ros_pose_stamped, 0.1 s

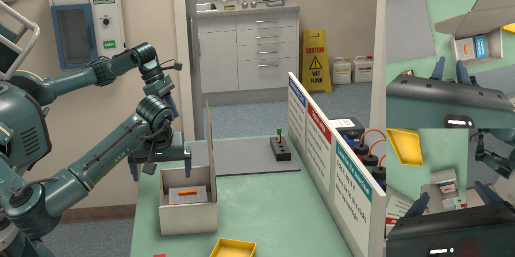R 472 -265 1162, 0 47 -89, -100 2 1, 110. L 511 163 1146, 36 -20 -91, -42 -91 3, 28. Base. Camera 504 -1392 1716, 4 93 -37, 100 -7 -7
right_pose: {position: {x: 0.4721, y: -0.2648, z: 1.1625}, orientation: {x: -0.680, y: 0.693, z: 0.171, w: 0.168}}
right_gripper: {position: 0.1100}
left_pose: {position: {x: 0.5110, y: 0.1628, z: 1.1464}, orientation: {x: 0.957, y: -0.205, z: 0.199, w: 0.060}}
left_gripper: {position: 0.0281}
base: {forward: 0.0000, left: 0.0000, turn_left: 0.000}

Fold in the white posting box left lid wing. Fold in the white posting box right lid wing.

right_pose: {position: {x: 0.4735, y: -0.2644, z: 1.1624}, orientation: {x: -0.680, y: 0.693, z: 0.170, w: 0.168}}
left_pose: {position: {x: 0.5117, y: 0.1631, z: 1.1463}, orientation: {x: 0.956, y: -0.207, z: 0.198, w: 0.060}}
base: {forward: -0.0001, left: 0.0002, turn_left: 0.000}
